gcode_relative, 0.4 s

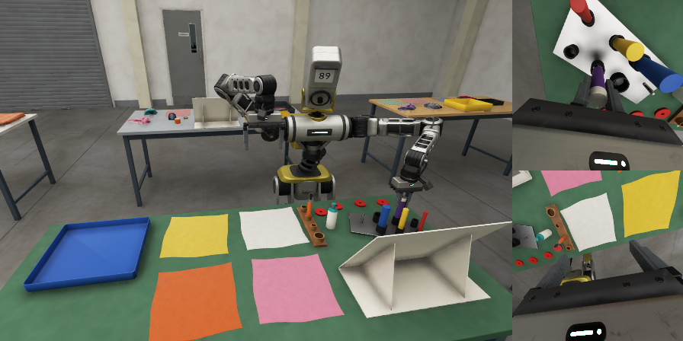R 389 -299 379, 0 0 -100, 0 -100 0, 110. L 407 277 108, 0 0 -100, 3 -100 0, 25. Base. Camera 1303 -429 738, -89 10 -44, 11 99 1

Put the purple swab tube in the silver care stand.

T2 G91 G1 X0.6 Y0.0 Z-9.0 A0.0 B0.0 C0.0 S0.0
